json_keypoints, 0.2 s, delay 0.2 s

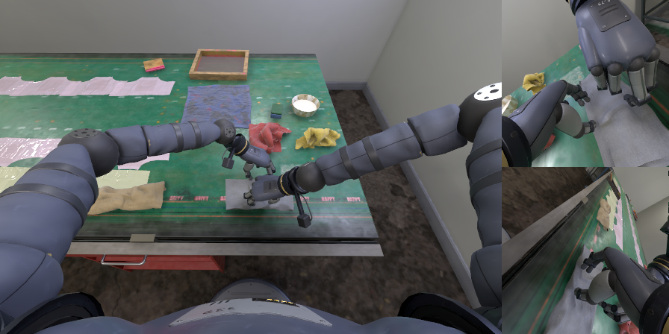R 411 -35 893, 20 2 -98, 1 100 3, 40, tips 15 19 125, 23 74 126, 6 75 125, -10 40 66, -21 39 60. L 507 -26 885, -11 -1 -99, 0 100 -1, 40, tips 15 -20 124, 24 -75 126, 6 -74 125, -10 -41 66, -21 -39 60. Base. Head 0 55. Camera 123 1 1500, 57 0 -82, 0 -100 0
{"right": {"points": [387.0, -38.3, 1010.1, 411.1, -65.7, 891.8, 411.8, -5.2, 893.5], "thumb": [15.0, 19.0, 124.6], "index": [23.3, 74.5, 125.5], "middle": [6.5, 74.5, 124.9], "ring": [-9.8, 40.4, 66.1], "little": [-21.0, 38.8, 59.9]}, "left": {"points": [520.2, -24.9, 1004.6, 507.1, 3.8, 885.1, 507.1, -55.9, 885.6], "thumb": [14.9, -19.7, 124.1], "index": [24.0, -74.8, 125.7], "middle": [6.3, -74.0, 125.1], "ring": [-9.7, -40.6, 66.0], "little": [-21.3, -39.3, 59.6]}, "base": [0.0, 0.0, 0.000], "head": [0.001, 0.960]}

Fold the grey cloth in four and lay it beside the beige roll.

{"right": {"points": [387.2, -30.5, 1003.0, 411.6, -58.7, 885.0, 411.6, 1.6, 886.0], "thumb": [14.8, 19.1, 124.6], "index": [23.4, 74.4, 125.6], "little": [-20.7, 38.7, 59.9]}, "left": {"points": [519.4, -25.1, 1002.3, 506.4, 3.7, 882.8, 506.4, -56.1, 883.3], "thumb": [14.9, -19.6, 124.1], "index": [23.6, -75.5, 125.1], "middle": [6.3, -73.9, 125.1], "ring": [-9.8, -40.7, 66.5], "little": [-21.0, -39.7, 59.5]}}
